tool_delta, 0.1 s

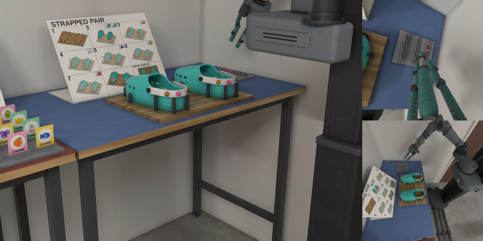R 222 287 1835, -33 82 47, -14 -53 84, 29. Base. Camera 449, 0 32 95, 100 0 0

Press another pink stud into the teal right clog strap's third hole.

R473531535490512536500
